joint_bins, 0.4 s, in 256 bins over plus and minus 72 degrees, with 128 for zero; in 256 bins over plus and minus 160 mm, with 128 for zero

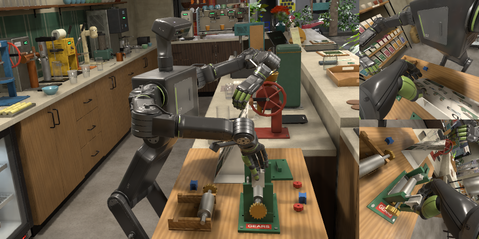R joints 94 59 -101 84 -48 69 77, 496 -264 191, 28 11 -95, -38 92 0, 22, tips 16 30 124, 21 67 125, 4 66 125, -12 65 122, -27 64 109. L joints 105 50 -93 110 144 -83 -46, 303 130 321, -32 8 -95, 36 93 -4, 33, tips 15 -22 124, 21 -70 125, 4 -71 125, -13 -71 122, -27 -73 109. Torso joints 451. Base. Camera 885 -1451 767, -47 84 -28, 88 47 -7

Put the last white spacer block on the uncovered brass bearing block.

118 126 127 125 127 121 121 17 128 128 128 128 128 128 128 128 128 128 129 129 128 128 128 128 128 128 128 128 128 128 88 128 128 128 128 128 128 128 128 128 128 128 128 128 128 128 128 128 128 128
